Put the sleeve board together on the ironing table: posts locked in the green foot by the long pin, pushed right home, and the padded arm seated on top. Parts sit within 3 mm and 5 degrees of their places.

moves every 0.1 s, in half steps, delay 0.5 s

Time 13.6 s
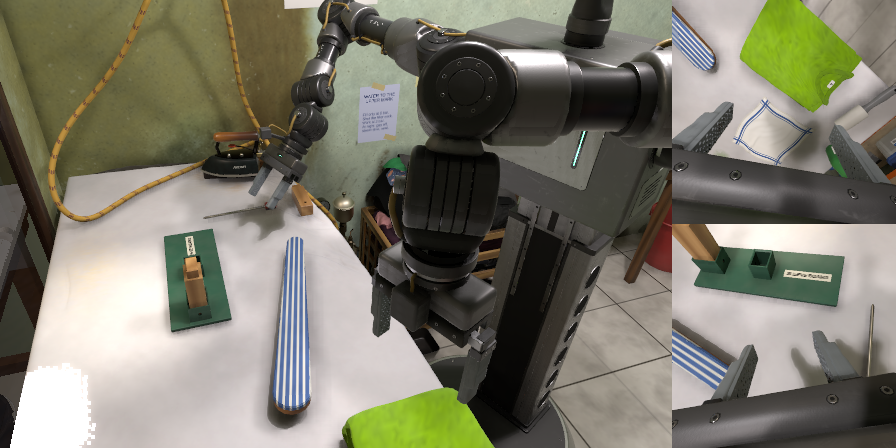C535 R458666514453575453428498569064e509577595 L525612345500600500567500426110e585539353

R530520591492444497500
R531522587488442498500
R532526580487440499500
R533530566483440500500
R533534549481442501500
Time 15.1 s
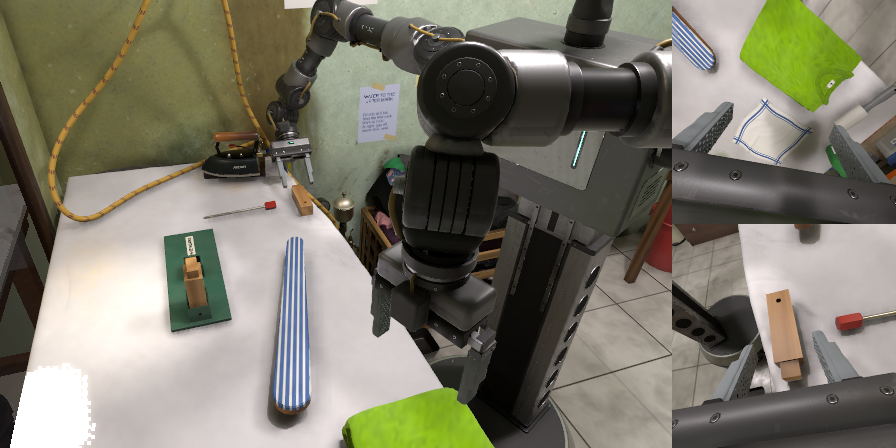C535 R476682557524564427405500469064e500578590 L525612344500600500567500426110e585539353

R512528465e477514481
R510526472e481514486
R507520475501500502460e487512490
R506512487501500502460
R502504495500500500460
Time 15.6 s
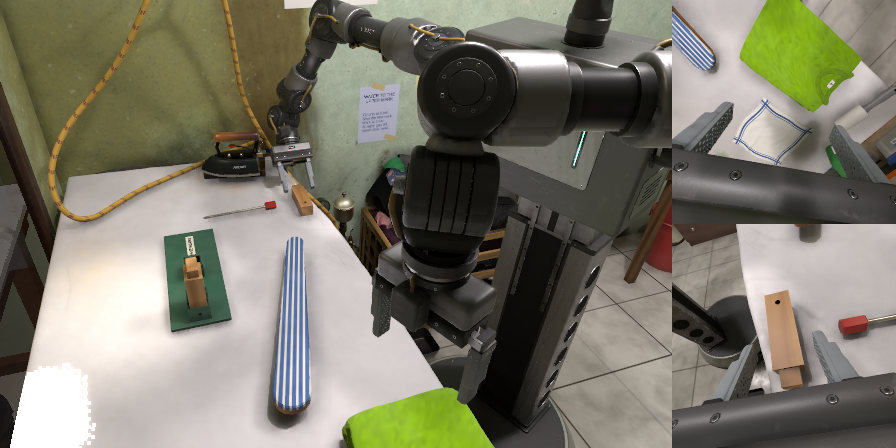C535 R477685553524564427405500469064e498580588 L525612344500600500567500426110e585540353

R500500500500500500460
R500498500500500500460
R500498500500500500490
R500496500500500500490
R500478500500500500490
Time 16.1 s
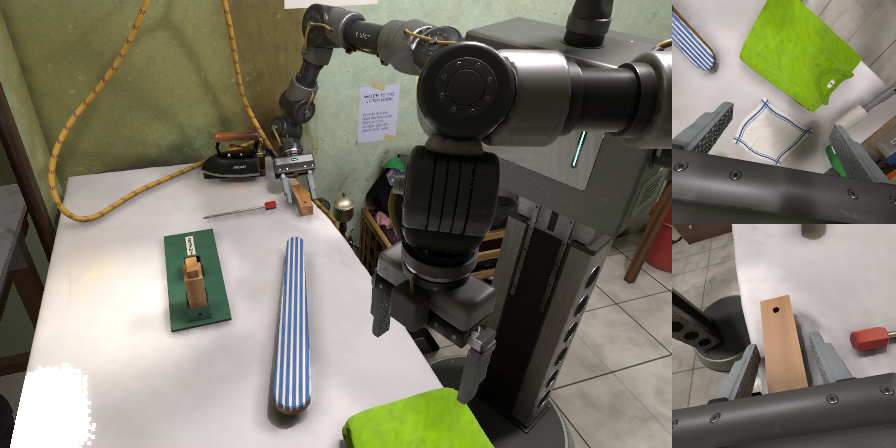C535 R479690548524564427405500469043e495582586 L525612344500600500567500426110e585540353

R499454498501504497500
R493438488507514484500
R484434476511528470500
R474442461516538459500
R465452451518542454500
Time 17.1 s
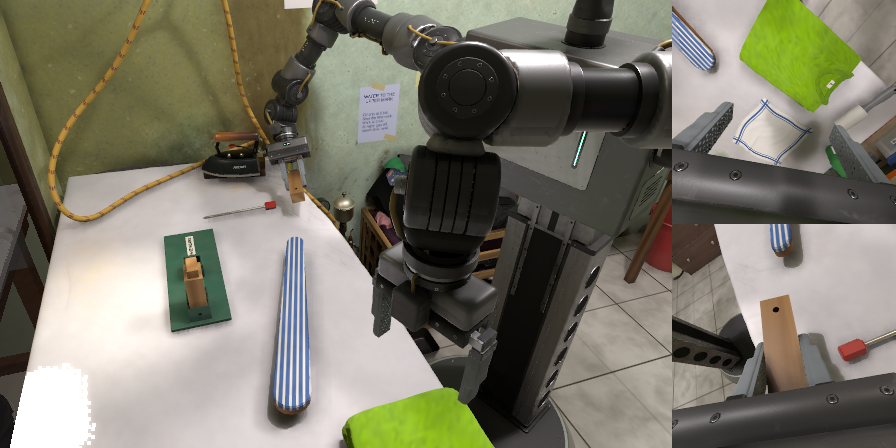C535 R474674541523566429404528495034e501572590 L525612344500600500567500426110e585540353

R453474437518546454500
R454476439519546456500
R456478438519546456500
R454480434519548456500
R454482434519548456500
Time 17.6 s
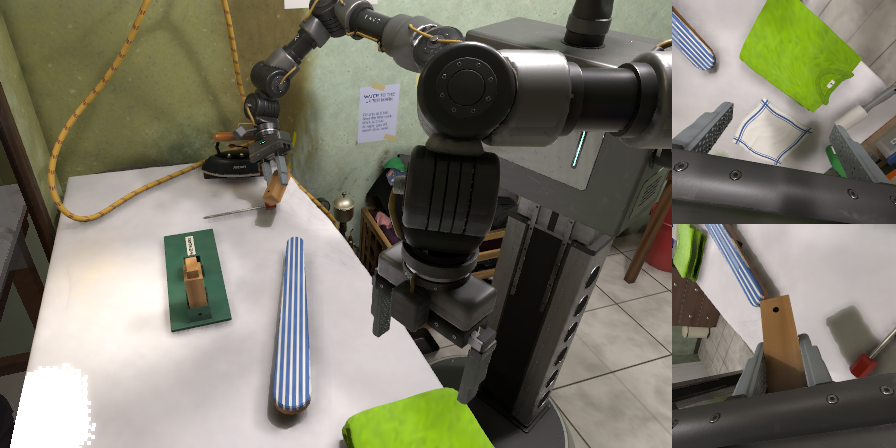C535 R463666526523568431430561537034e498574588 L525612344500600500567500426110e585540353

R454482434519548456500
R455484436519548456500
R455486436518548458500
R455488436518550458500
R455490436520550458500
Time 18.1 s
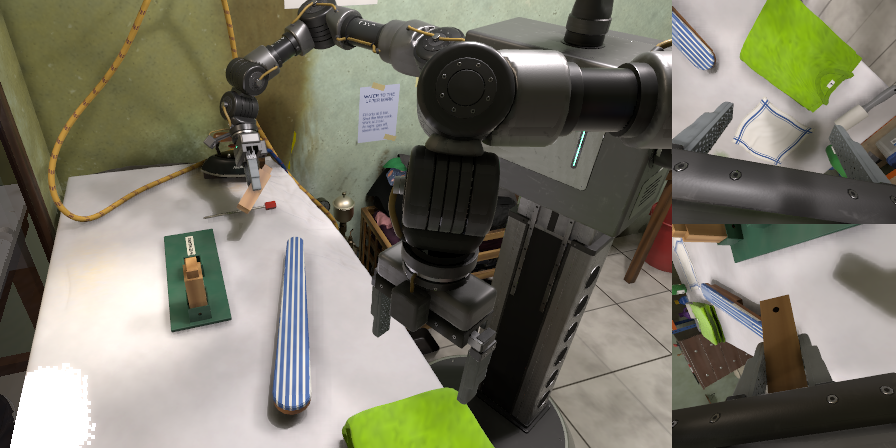C535 R451660510522571433480571568034e489581581 L525612344500600500567500426110e585540353

R454492434519550456500
R454494434517550456500e454514430
R456498438518552458500
R456500440520552458500
R459508441520552458500
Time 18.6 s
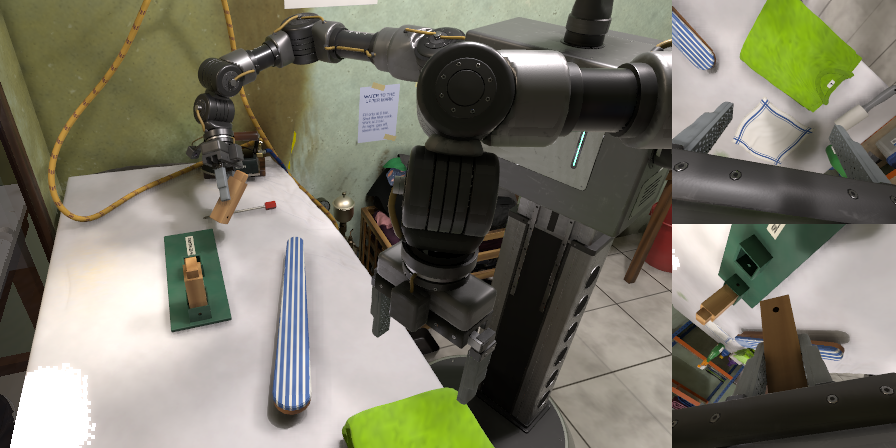C535 R439657493521573435537555575034e479587568 L525612344500600500567500426110e585540353

R460516445518552458500
R466526453517550463500
R479534470512532476500
R490538485504514490500
R496526495
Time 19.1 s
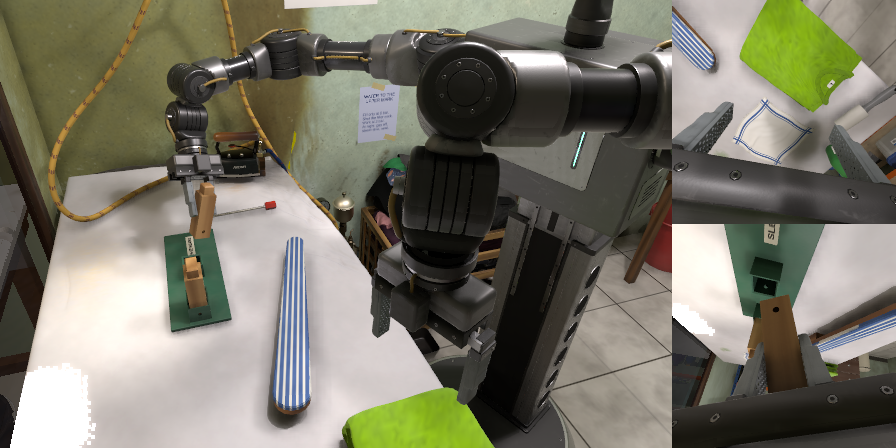C535 R428657478521575438582521553034e468591549 L525612344500600500567500426110e585540353

R500510500500502500500
hold
hold
hold
hold
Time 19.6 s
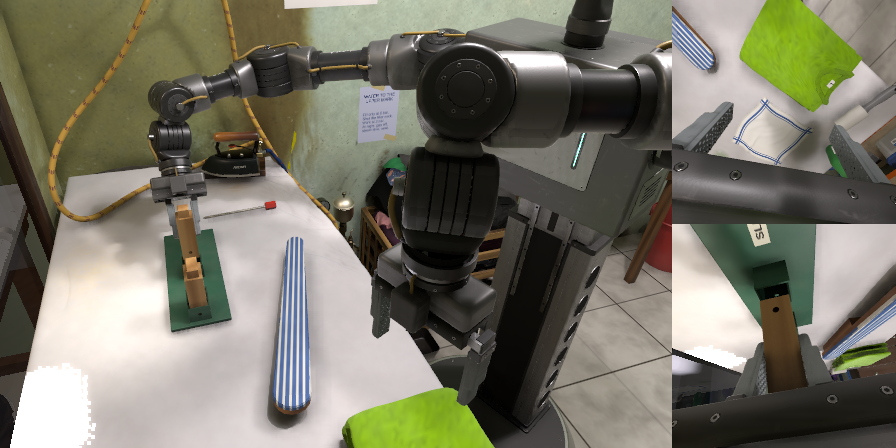C535 R423665470521576439595500532034e465596536 L525612344500600500567500426110e585540353

R500506500
R501512497
R501518497
R500518500
R500522500
R502526499
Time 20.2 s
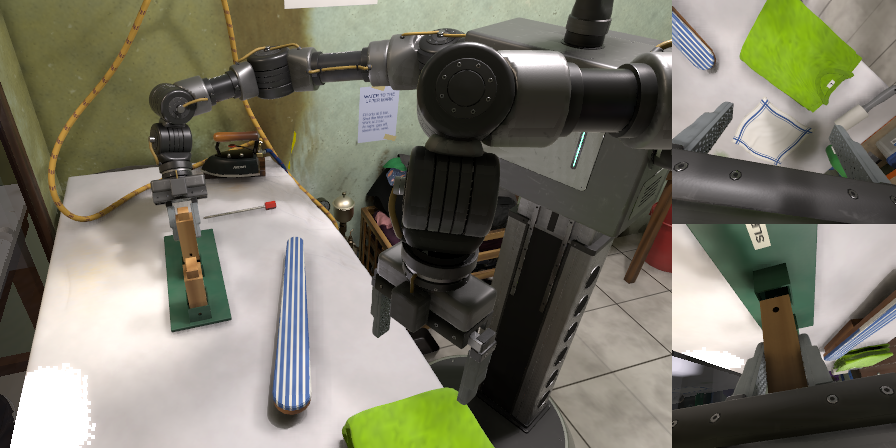C535 R423666470520577439595500531034e465596536 L525612344500600500567500426110e585540353

R502530499
R500530500
R500526500
R500520500
hold
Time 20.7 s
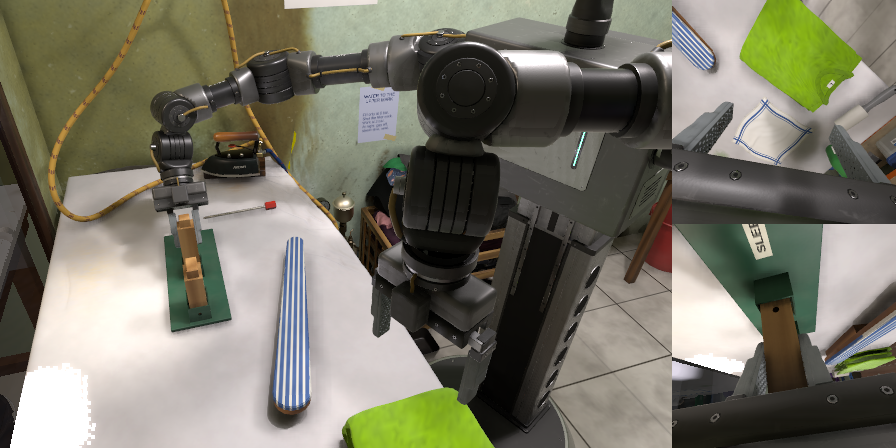C535 R423670470520577439595500531034e465598535 L525612344500600500567500426110e585540353

R500504500
hold
hold
R500504500500500500522
hold
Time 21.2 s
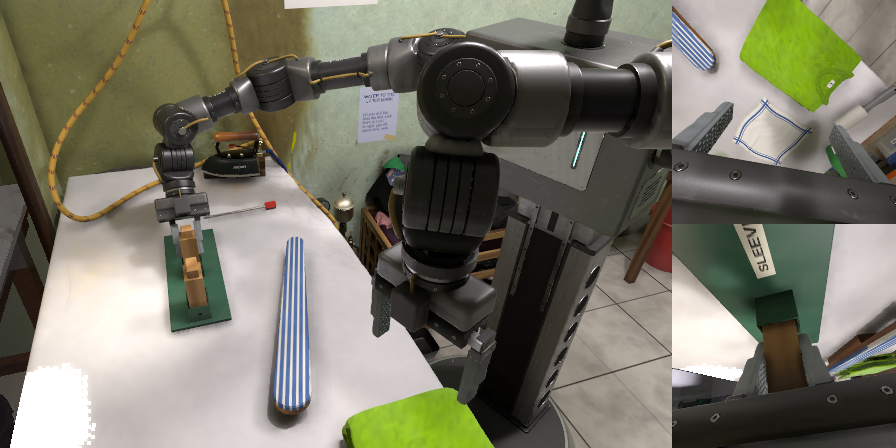C535 R423677470520576439595500531034e465601532 L525612344500600500567500426110e585540353

hold
R500500500
R501494502
R498476512
R494454522501498502497
R492436540501492508500
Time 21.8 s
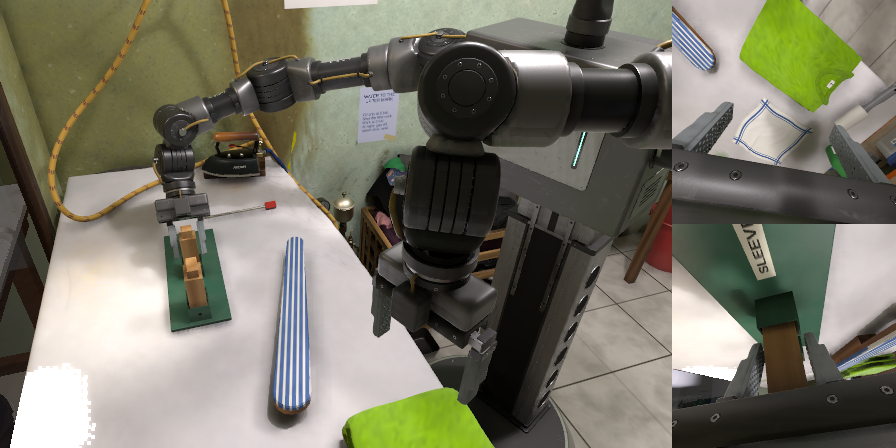C535 R423677470520576439595500531056e465602532 L525612344500600500567500426110e585540353

R498428553505484517500
R512440568508472529500
R527458578511462537500
R538474584513456538500
R543484584514454535500
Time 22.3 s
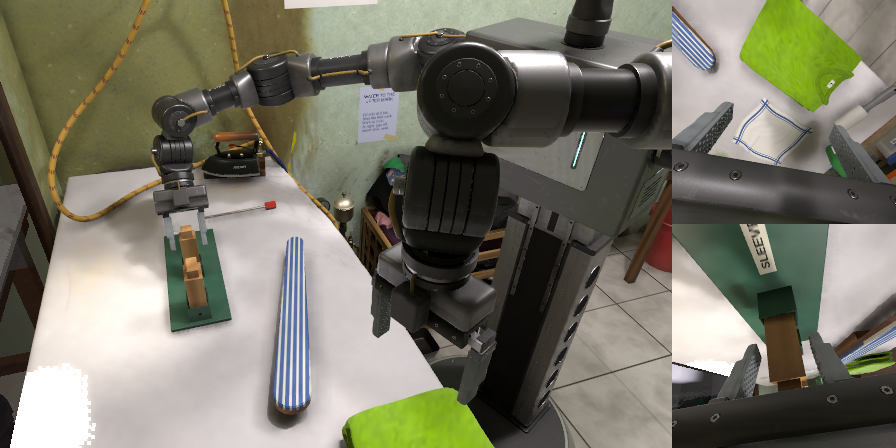C535 R421670474520577440594502533053e465597536 L525612344500600500567500426110e585540353

R549492584515454533500
R551498583515454533500
R552502587516454530500
R552506587518454527500
R553510582519452525500
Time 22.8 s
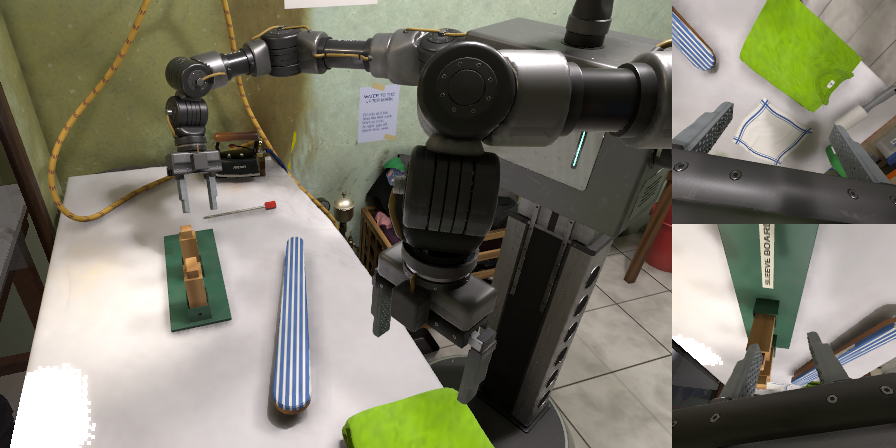C535 R427660492513586451578522559053e470589553 L525612345500600500567500426110e585540353

R553514582519452525500
R552518580520452522500
R552522580522452521500
R551526579523450519500e545486542
R549534577524450516500e541488537
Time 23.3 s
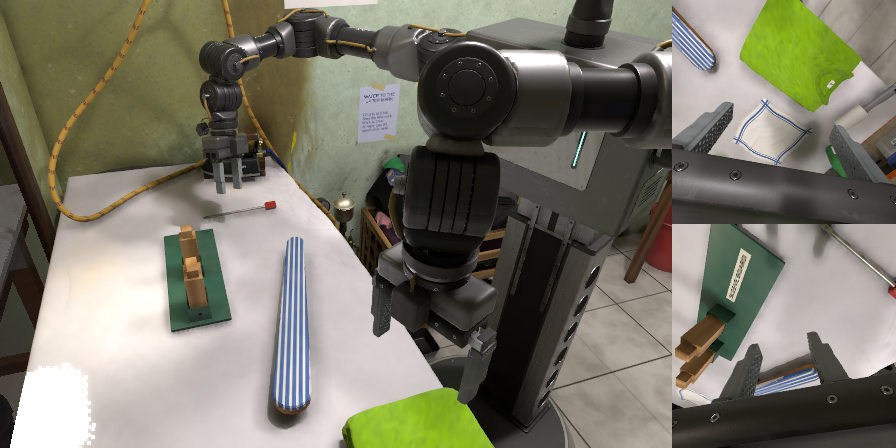C535 R441660516504595470536527590053e484582575 L525612345500600500567500426110e585540353

R542546567523452514500e529494525
R532554554520456513500
R518556534514472507500
R506550515
R499530503
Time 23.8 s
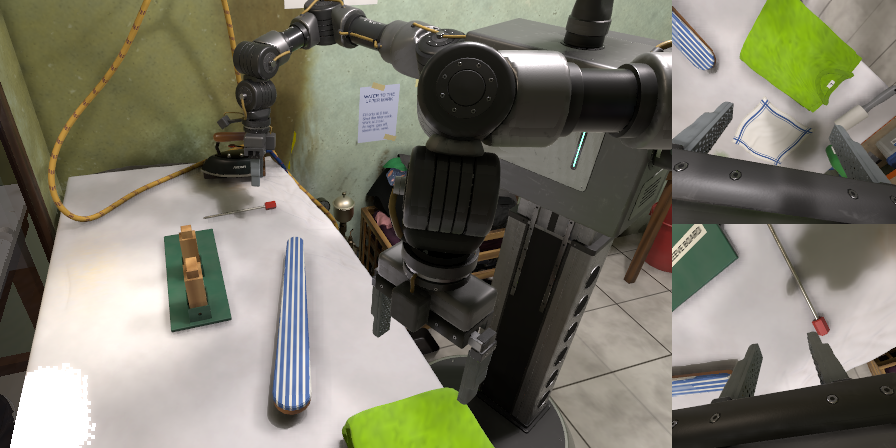C535 R454667536495599489489511599053e496578587 L525612344500600500567500426110e585540353

R500512500
hold
hold
hold
hold
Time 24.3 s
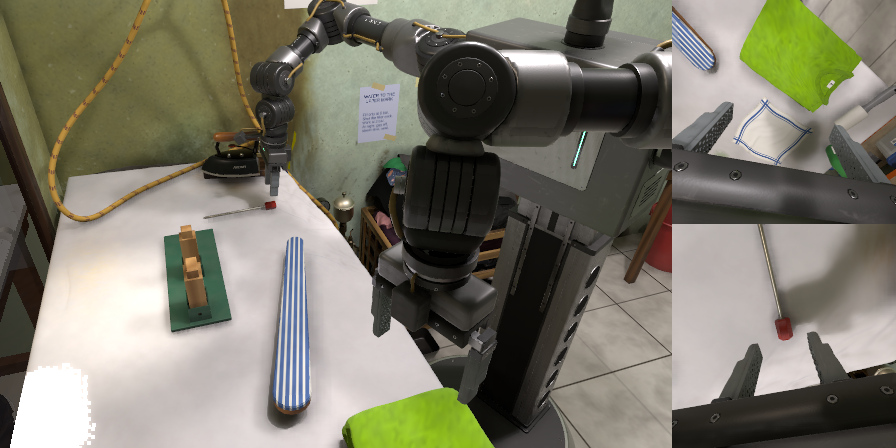C535 R459679544491600497468500595053e497578588 L525612344500600500567500426110e585540353

hold
R499500498
R499498498
hold
hold
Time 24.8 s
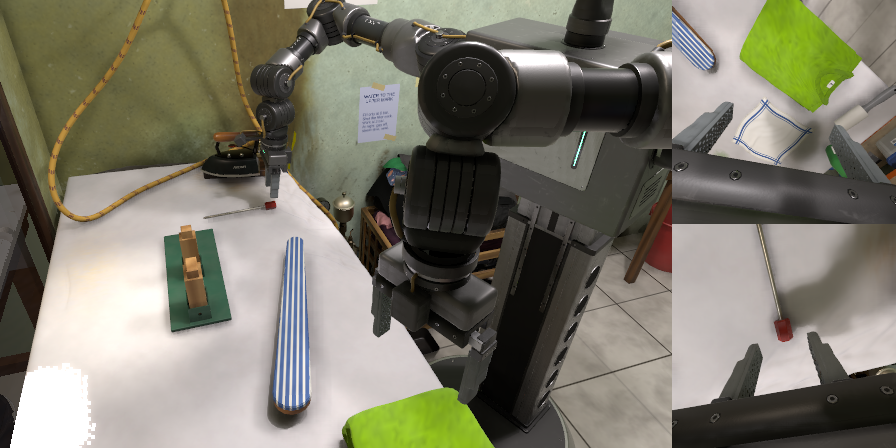C535 R459679544491600497469500595053e497578587 L525612344500600500567500426110e585540353

R500500500
hold
R500510500
R497524499
R496536500
R496542500
R497538499
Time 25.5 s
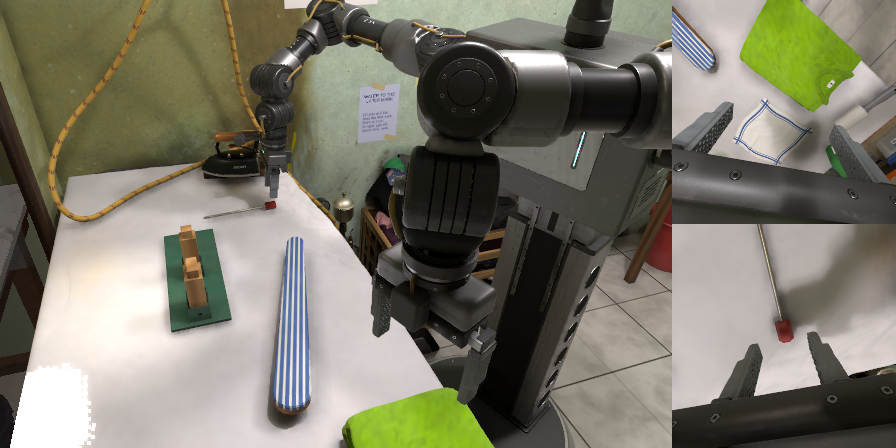C535 R458679544491600497469500595053e497578587 L525612344500600500567500426110e585540353

R499528498
R499520498
R499518498
R500514500500500500460
R498506501500500500460
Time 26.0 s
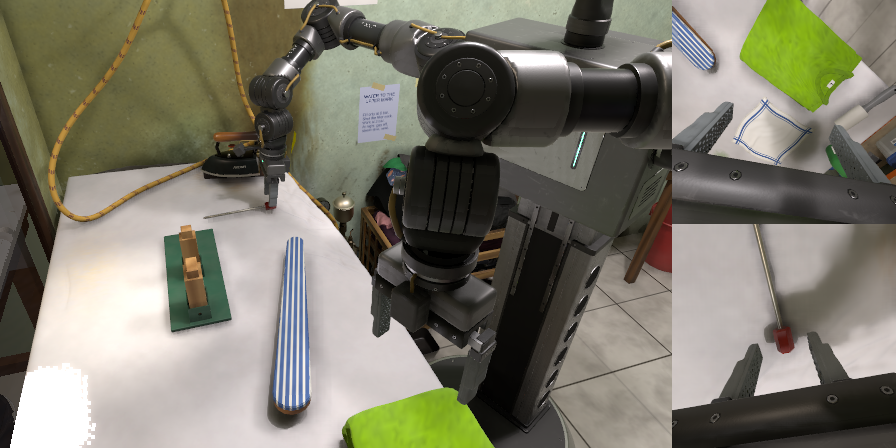C535 R457688543491600497469500595053e493580584 L525612344500600500567500426110e585540353

R500500500500500500460
R500498500500500500460
R500498500500500500466
hold
hold
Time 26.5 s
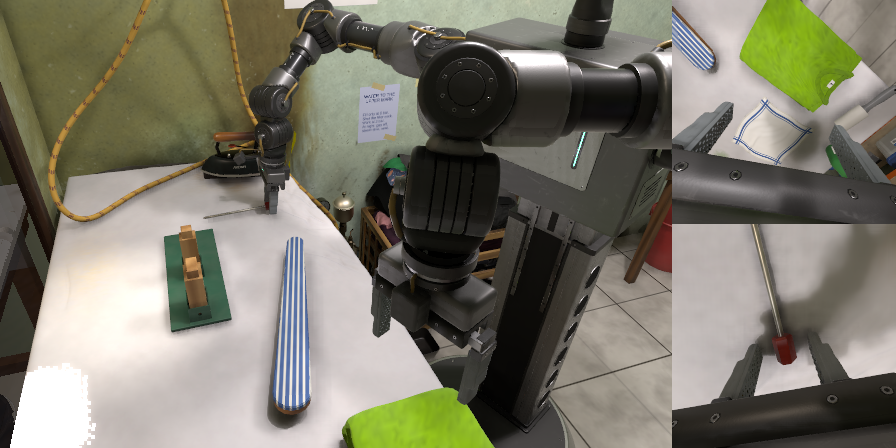C535 R457692543491600497469500595053e491582583 L525612344500600500567500426110e585540353

hold
R502486499
R502462499500502500500
R499446487495516504500
R500442463490538506500
R499452438484556509500
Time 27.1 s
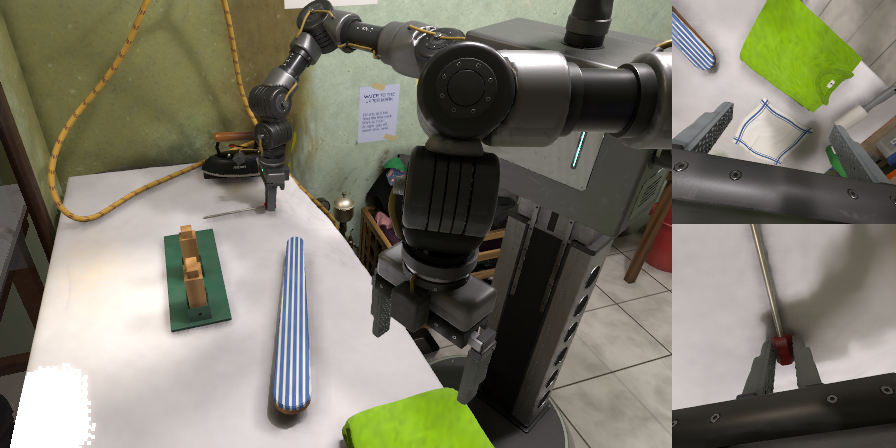C535 R457692543491600497469500595021e491582583 L525612344500600500567500426110e585540353

R499462416485562510500
R498472404485560510500
R497478396484558509500
R499484395484556509500
R500486392484556509500
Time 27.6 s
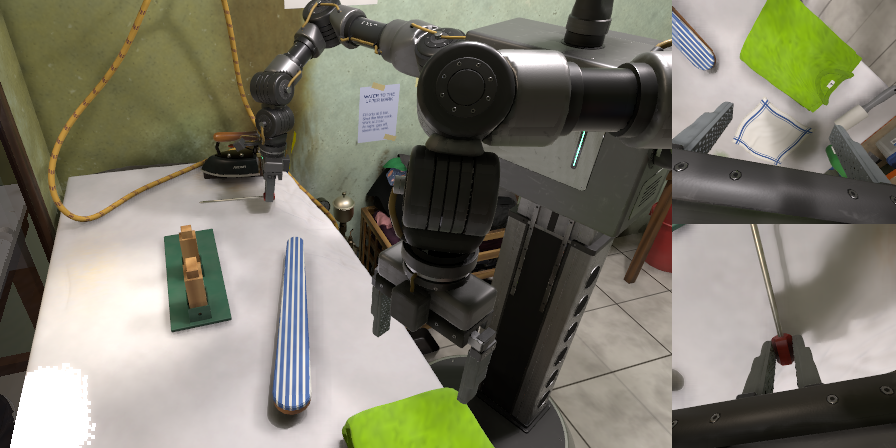C535 R457680537486599493491505599021e494579585 L525612345500600500567500426110e585540353

R499486390487554510500e428530408
R498488389486552508500e427526389
R497492387488548507500
R500494383488548507500e430514358
R501494381488546507500e437492340
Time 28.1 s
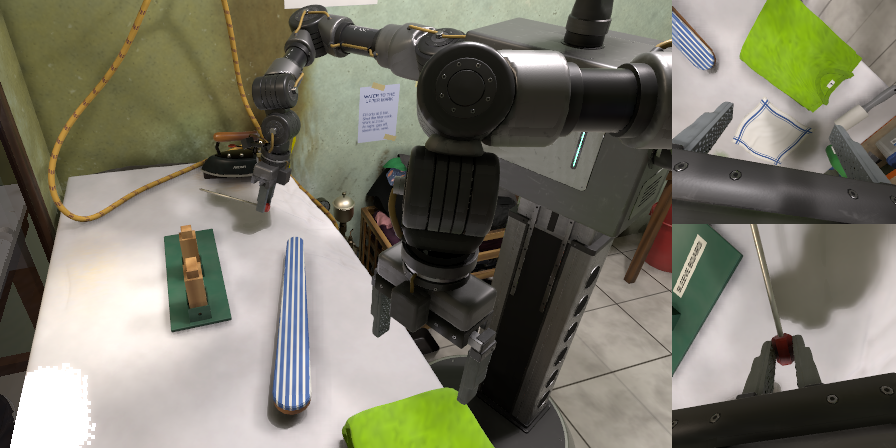C535 R456675511473596491540520589021e483585574 L525612344500600500567500426110e585540353

R500494382489544509500e450474328
R499496380490542508500e462458321
R498498378491538506500e480444318
R499500375491534506500e503440320
R499500375491530506500e517460334
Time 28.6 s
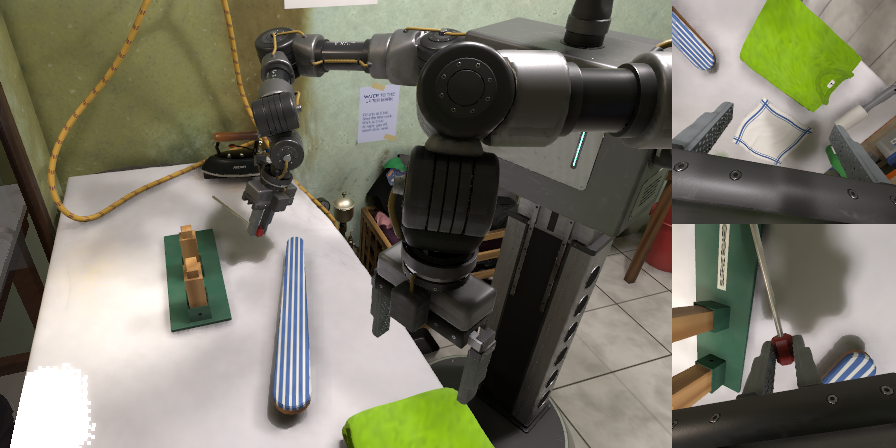C535 R456673482463593493571533562021e465589541 L525612344500600500567500426110e585540353

R500502371493524505500e528486357
R498506367e534504372
R498508363
R497510363
R497516365
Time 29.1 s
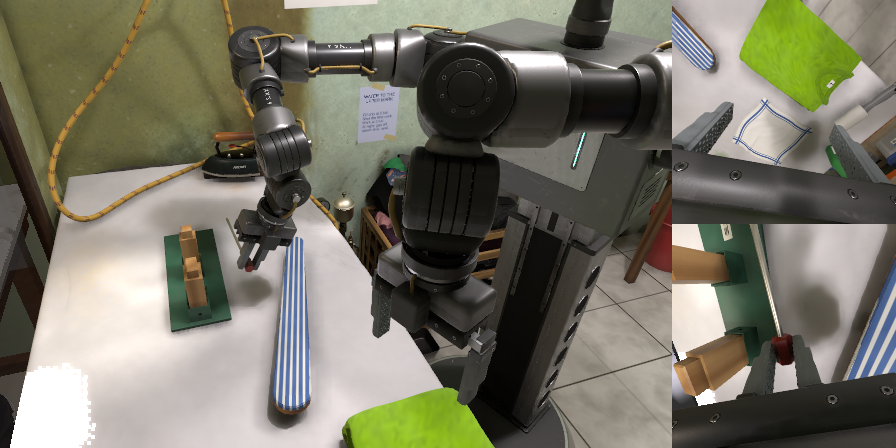C535 R455672450457590499585541534021e462577496 L525612344500600500567500426110e585540353

R494518362
R492524374
R486530391
R483536410
R479542442
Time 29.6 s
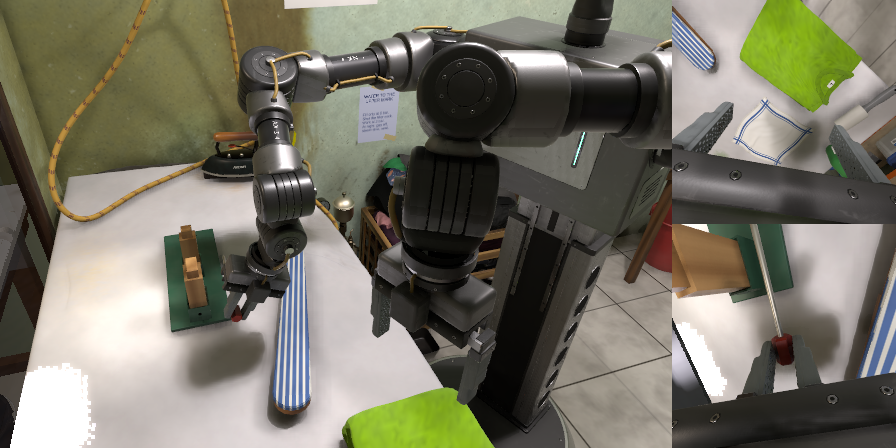C535 R454675416456590501586542528021e473581465 L525612344500600500567500426110e585540353

R478544472
R483530494
R490514502
R497502503500500500500
hold
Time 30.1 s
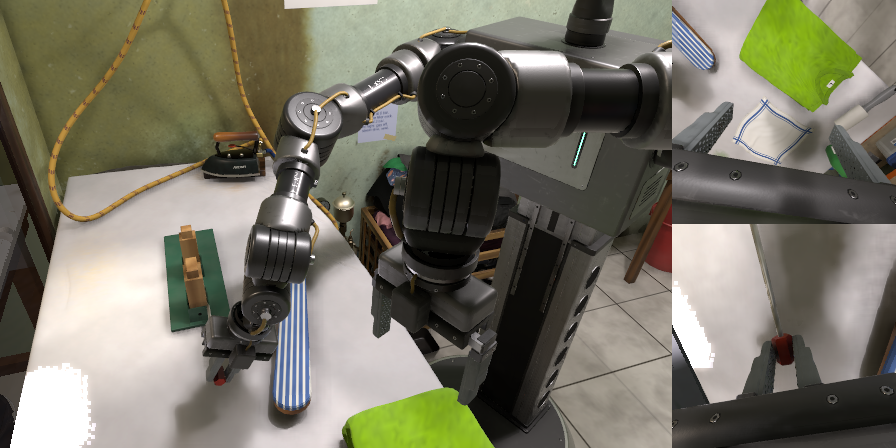C535 R452682391456590500586542528021e489590445 L525612344500600500567500426110e586540353

hold
hold
hold
hold
R501500502
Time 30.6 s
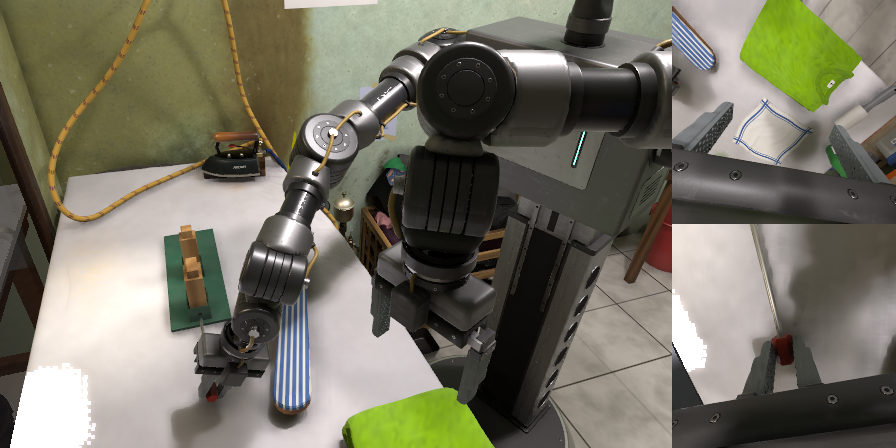C535 R449687389456590500586542528021e496597441 L525612344500600500567500426110e585540353

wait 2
R497498508
R495498515
R492498518
R493498520
R492498523
R492498527
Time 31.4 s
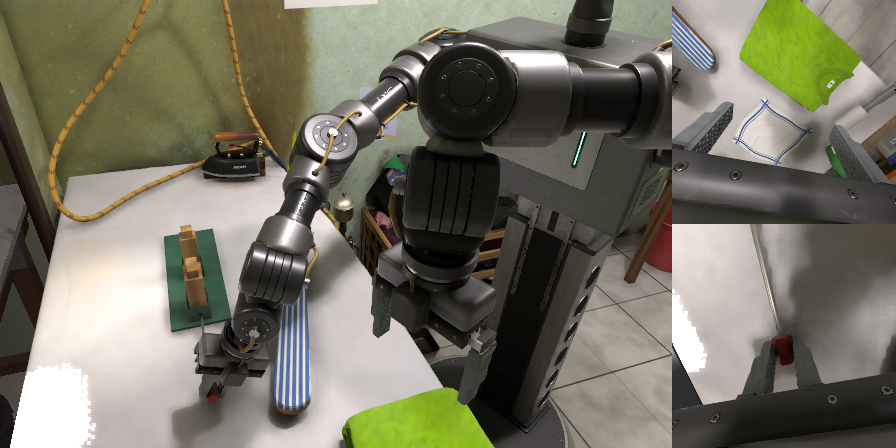C535 R449687389456590500586542528021e495597441 L525612344500600500567500426110e585540353

R488500535
R486500545
R483500550
R484498552
R484498552
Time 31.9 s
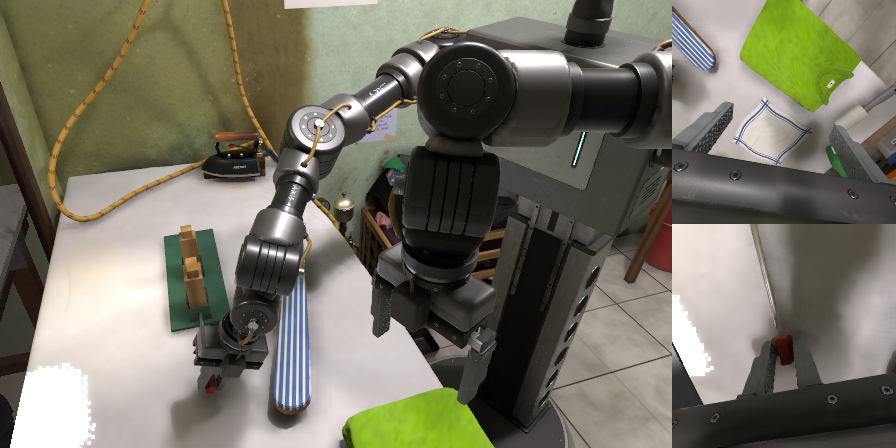C535 R447687394456590500586542528021e489595447 L525612344500600500567500426110e585540353

R484500552
R484500552
R483500550e471486546
R483500548e475486540
R486500545
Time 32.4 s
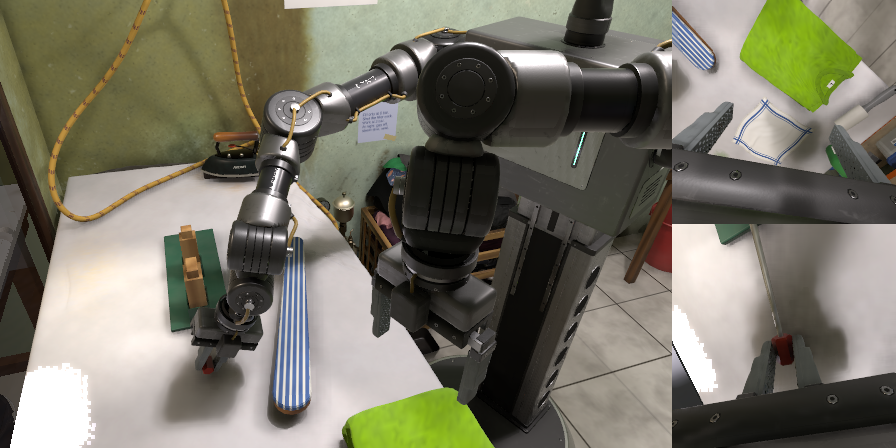C535 R443686406456590500586542528021e478592459 L525612344500600500567500426110e585540353

R488498539
R489498532
R490500530
R492500527
R490500528
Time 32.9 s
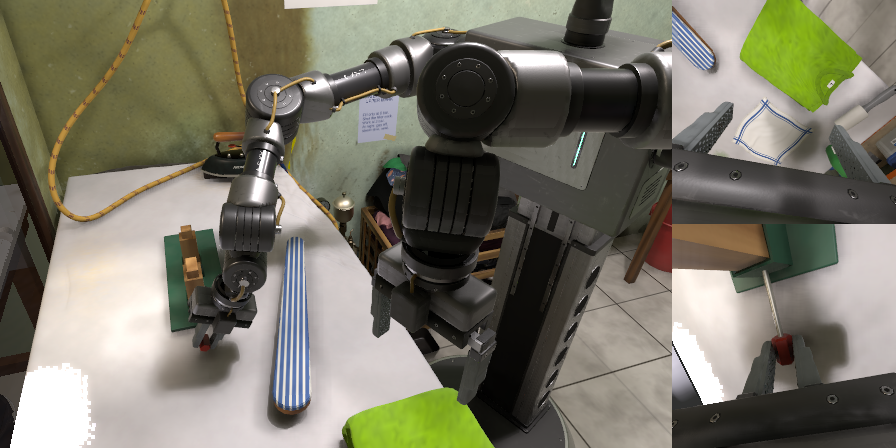C535 R439687418456590500586542528021e471590470 L525612344500600500567500426110e585540353

R490500528
R492500527
R494498522
R496498512
hold
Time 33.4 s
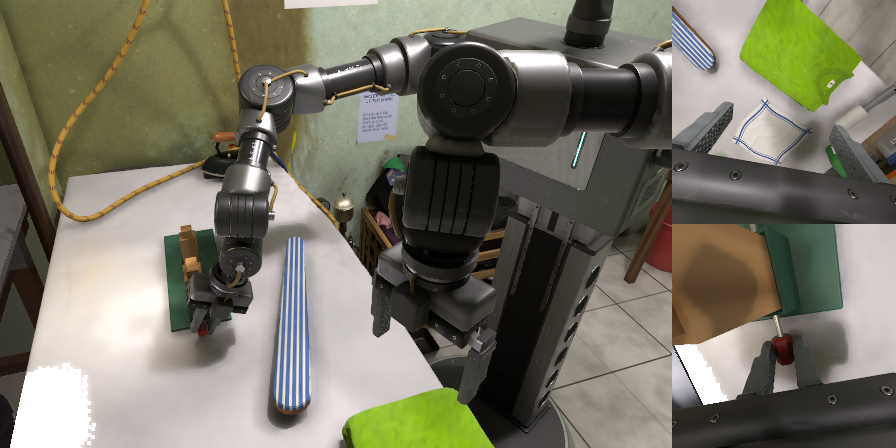C535 R436687427456590500586542528021e468589477 L525612344500600500567500426110e585540353

hold
hold
R500500504
R500500504500500500515
R500500504500500500514
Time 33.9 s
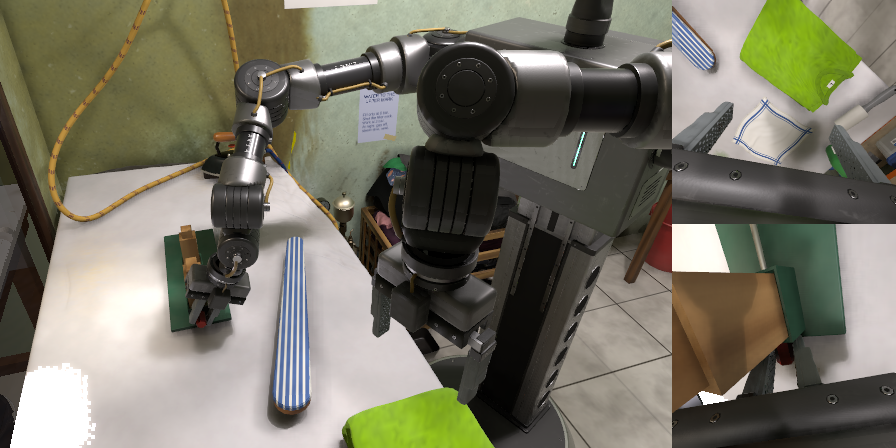C535 R435687431456590500586542528021e466588481 L525612344500600500567500426110e586540353

hold
hold
R506486498
R514464497
R533438495499502496540e494454507
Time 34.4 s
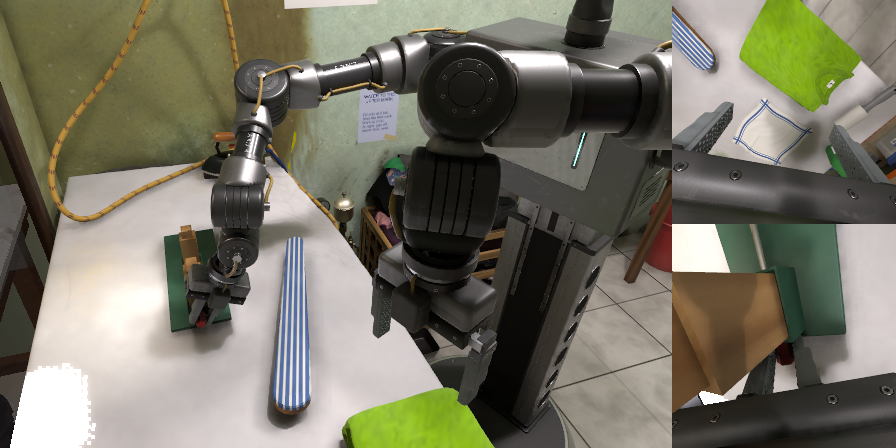C535 R435687432456590500586542528030e466588482 L525612344500600500567500426110e585540353

R558422498498506486540e495442509 Le498500501
R584422499497512475540e496446512
R604434497496516469539e498454512
R619452495497516467500e504450499
R628470496498518464500e505464491
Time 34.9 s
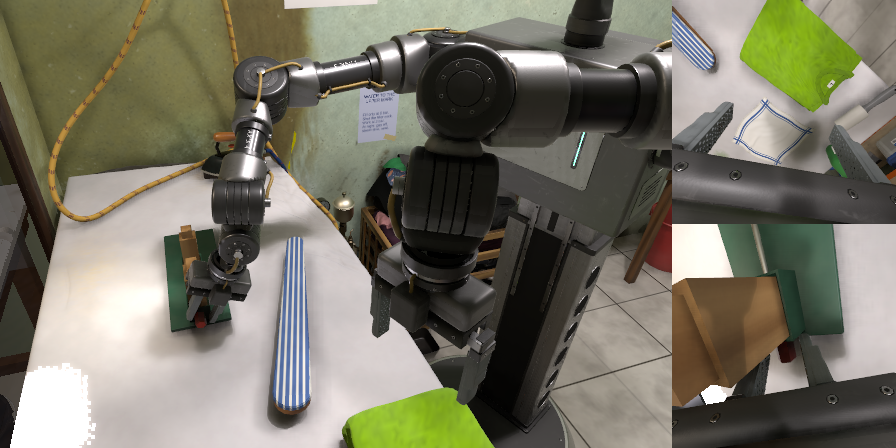C535 R436682431456590500586542528035e465584482 L525612344500600500567500426110e585540353

R626496497498518464500e503492492
R617524496498518464500
R589546496499514470500
R549556498500508483500
R518548501
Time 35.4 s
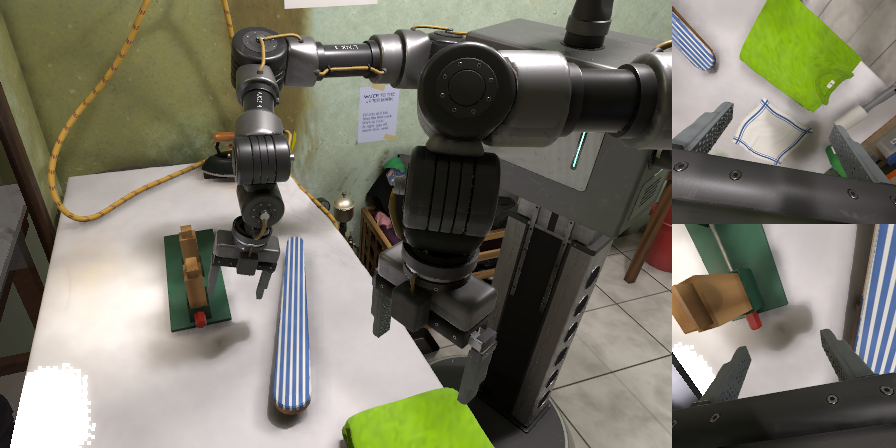C535 R460666430477597500596522517083e465571483 L525612344500600500567500426110e585540353

R504524500501500497500
hold
hold
hold
R498518501
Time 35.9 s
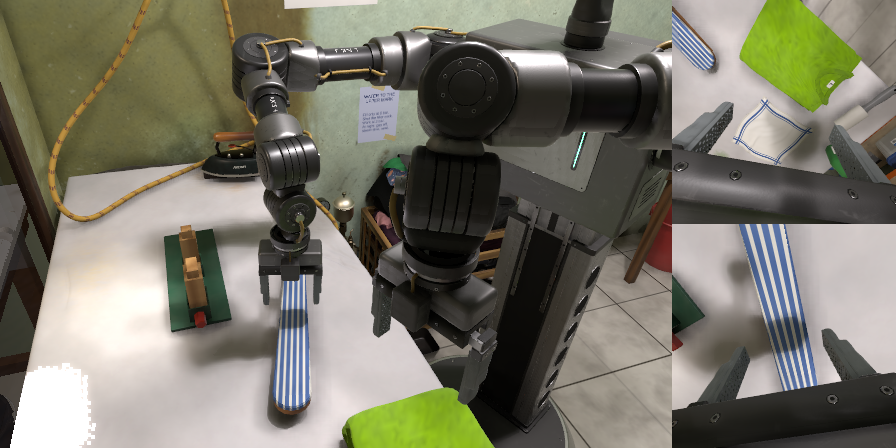C535 R482674430499600500600501506083e466580482 L525612344500600500567500426110e585540353

R498536501
R500548500
R500546500
R500540500
R500530500
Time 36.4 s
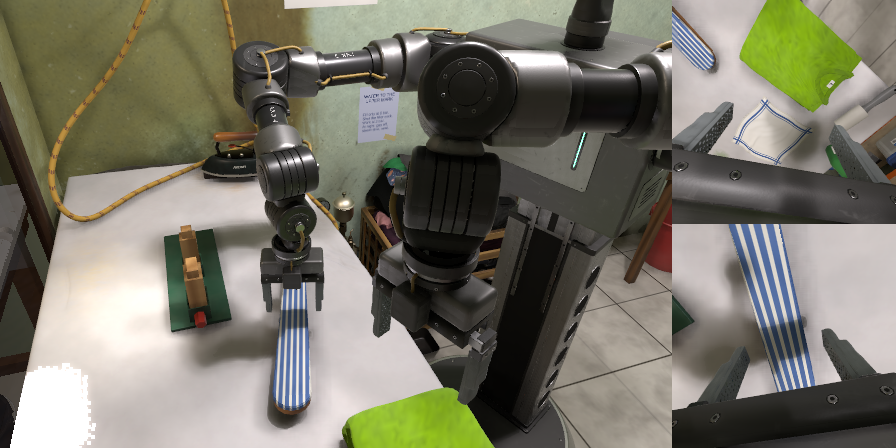C535 R482676430500600500600500506083e466580481 L525612344500600500567500426110e585540353

R500518500
hold
hold
R500500500499500498460
R500500500499500498460
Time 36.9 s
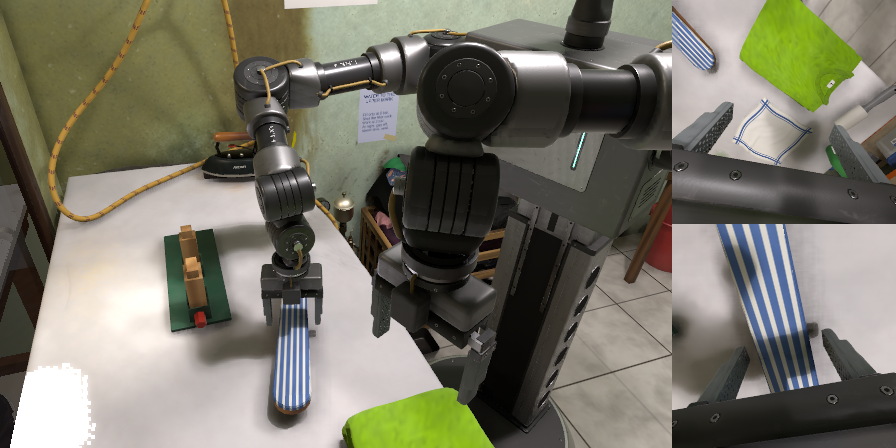C535 R482687430500600501600500506083e466588480 L525612344500600500567500426110e585540353

R500500500500500500460
R502500499498500501460
R500498500500500500460
R500500500500500500490
R500496500500500500490
